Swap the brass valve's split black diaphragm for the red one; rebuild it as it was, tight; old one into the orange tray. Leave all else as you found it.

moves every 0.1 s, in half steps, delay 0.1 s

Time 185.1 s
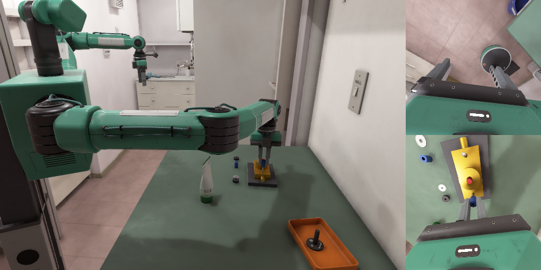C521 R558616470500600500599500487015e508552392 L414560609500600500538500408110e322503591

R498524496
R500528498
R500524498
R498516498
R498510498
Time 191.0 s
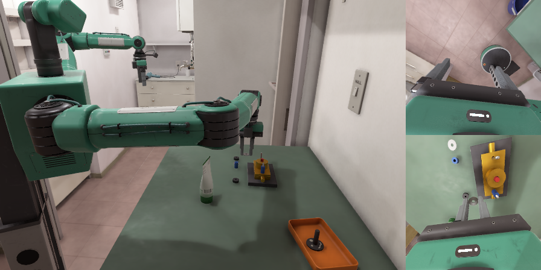C521 R546607475500600499599500486023e507547391 L414560609500600500538500408110e322504591

R557494476
R536500484
R519500490
hold
R500498496
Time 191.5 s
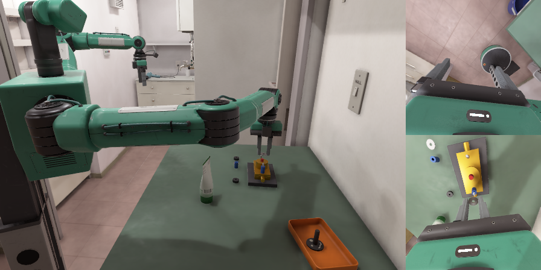C521 R558606471500600499599500486023e508548392 L414560609500600500538500408110e322504591

hold
hold
hold
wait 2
R498510496
R498522496
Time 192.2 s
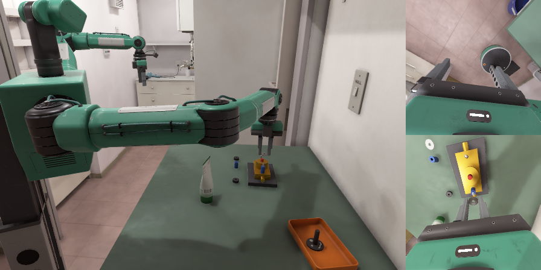C521 R558607470500600499599500486023e508548392 L414560609500600500538500408110e322504591

R498534498
R498538498
R498530496
R500518496
R498508498
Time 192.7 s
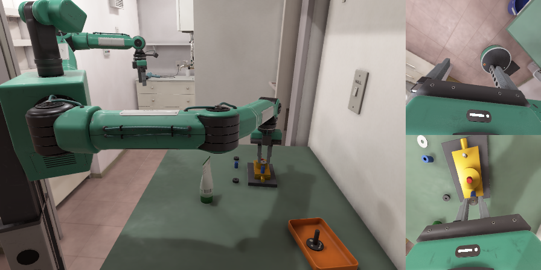C521 R558616470500600499599500486023e508552392 L414560609500600500538500408110e322504591

R498506498
hold
hold
hold
R498506498
R498514498e501502508
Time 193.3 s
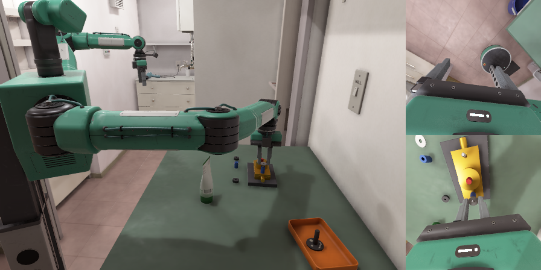C521 R558617470500600499599500486023e508553393 L414560609500600500538500408110e322504591

R498514496
R498506496
hold
hold
R502502498
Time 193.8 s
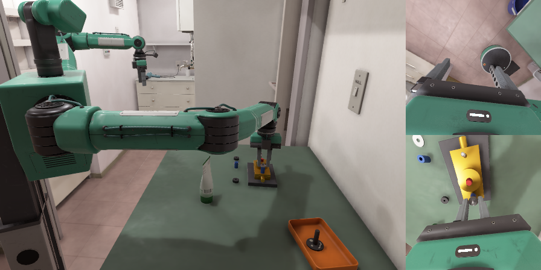C521 R558619470500600499599500486023e508553393 L414560609500600500538500408110e322504591

R504502498
R506502499
hold
hold
R498502496
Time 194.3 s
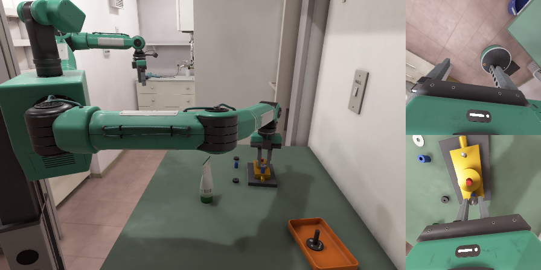C521 R558619470499600499599501487023e508553394 L413560609500600500538500408110e322504591

R492500495
R490498495
R492498495
hold
hold
R496498498
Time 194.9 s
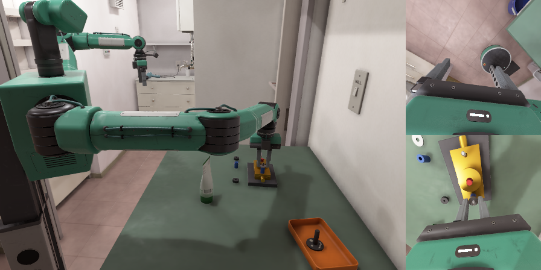C521 R558619470501600499599499486023e508553392 L414560609500600500538500408110e322504591

R500498498500500502510
R500498498500500500508
hold
hold
hold
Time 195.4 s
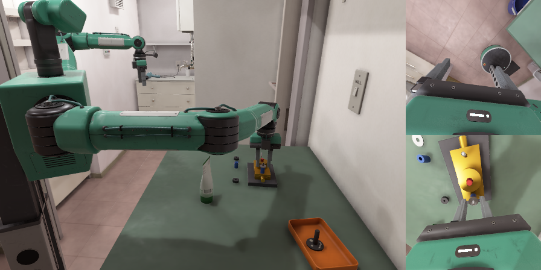C521 R558619470500600499599499486031e508553392 L414560609500600500538500408110e322504591

hold
R498498496
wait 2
R498480498
R498462498
R498452496
